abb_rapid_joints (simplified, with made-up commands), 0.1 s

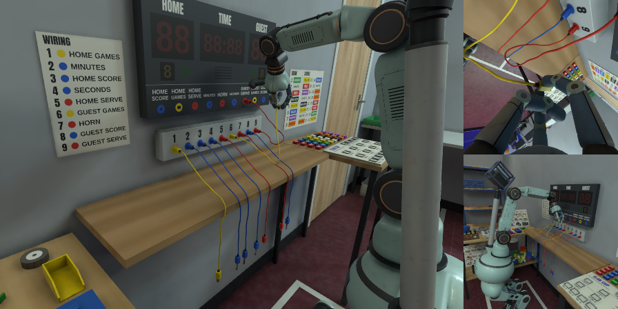R joints 7 -1 88 -28 71 75, 446 -165 1129, 13 -48 -87, 22 -84 50, 21, tips 0 28 101, 14 3 146, -13 4 146. Torso joints 154. Base. Camera -92 719 1262, 62 -72 -32, -74 -67 5
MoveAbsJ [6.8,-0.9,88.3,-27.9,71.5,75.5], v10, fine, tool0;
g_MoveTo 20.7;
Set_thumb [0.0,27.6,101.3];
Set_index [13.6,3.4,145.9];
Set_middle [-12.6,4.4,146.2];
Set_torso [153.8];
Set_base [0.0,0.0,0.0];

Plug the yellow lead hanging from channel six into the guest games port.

MoveAbsJ [10.0,-1.3,88.8,-26.7,61.5,59.3], v300, fine, tool0;
g_MoveTo 5.7;
Set_thumb [0.0,27.5,101.4];
Set_index [3.0,1.9,141.7];
Set_middle [-1.4,3.1,141.6];
